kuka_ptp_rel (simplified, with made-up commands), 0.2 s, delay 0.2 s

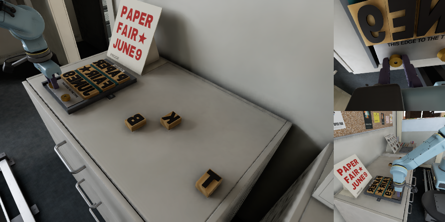R joints -74 56 -42 91 30 59 -4, 440 424 31, 1 0 -100, 5 -100 0, 25. Torso joints 410. Base. Camera 305 -266 434, 53 52 -67, 71 -70 2

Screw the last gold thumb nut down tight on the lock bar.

PTP_REL {A1 -2.05, A2 2.88, A3 -5.50, A4 -0.02, A5 3.68, A6 4.03, A7 19.65}
GRIP(15.6)
